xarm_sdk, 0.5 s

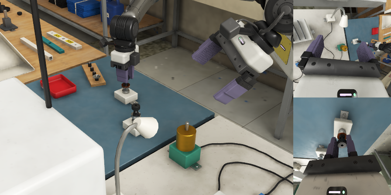R 545 -89 888, 0 0 -100, -53 -85 0, 25. L 377 408 1152, 68 -7 -73, 27 -90 34, 94. Base. Camera 540 1034 1490, -5 -85 -52, -100 5 1
right.set_servo_cartesian([544.7, -88.5, 887.7, 180.0, 0.0, -32.3])
right.set_gripper_position(226)
left.set_servo_cartesian([377.1, 407.6, 1152.1, 154.9, -36.4, 32.1])
left.set_gripper_position(850)
base.move(0.0, 0.0, 0.0)

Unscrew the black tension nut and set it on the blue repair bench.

right.set_servo_cartesian([544.7, -88.5, 887.7, 180.0, 0.0, 32.8])
right.set_gripper_position(187)
left.set_servo_cartesian([376.8, 408.0, 1152.1, 154.9, -36.4, 32.1])
base.move(-0.1, 0.1, 0.0)
